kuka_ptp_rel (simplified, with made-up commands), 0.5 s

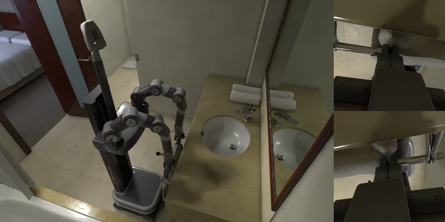R joints -27 51 56 68 3 5 24, 348 -40 757, -1 0 -100, 0 -100 0, 7. L joints 7 60 37 90 -1 -8 -7, 349 226 758, 0 0 -100, 0 -100 0, 6. Torso joints 805. Camera 667 -857 2094, -27 71 -65, 95 32 -4

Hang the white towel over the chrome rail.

R: PTP_REL {A1 -0.04, A2 -0.02, A3 0.04, A4 0.03, A5 0.12, A6 0.01, A7 -0.06}
R: GRIP(10.7)
L: PTP_REL {A1 -0.07, A2 -0.02, A3 -0.09, A4 -0.02, A5 -0.20, A6 0.21, A7 0.28}
L: GRIP(10.2)
